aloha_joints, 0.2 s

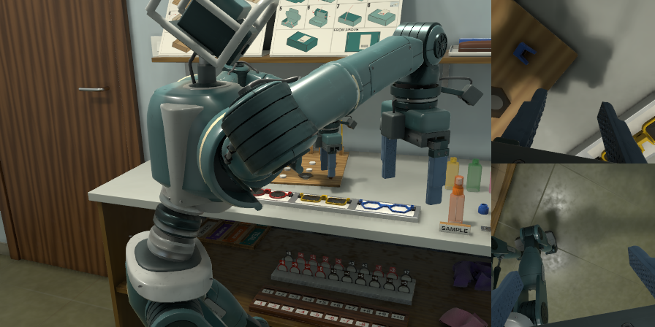R joints 36 117 -9 125 -54 100 -152, 252 -387 1087, 0 0 -100, -2 -100 0, 110. L joints 104 59 -114 103 -85 76 36, 451 299 865, 0 -1 -100, -11 -99 1, 54. Torso joints 332. Base. Camera -191 -1003 1365, 27 91 -31, 95 -30 -5
[1.814, 1.024, -1.994, 1.806, -1.490, 1.331, 0.635, 0.49, 0.631, 2.047, -0.157, 2.179, -0.949, 1.745, -2.646, 1.00, 0.332, 0.000, 0.000, 0.000]

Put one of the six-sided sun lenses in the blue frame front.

[1.817, 1.132, -1.998, 1.822, -1.522, 1.345, 0.379, 0.49, 0.630, 2.048, -0.157, 2.179, -0.950, 1.745, -2.646, 1.00, 0.332, 0.000, 0.000, 0.000]
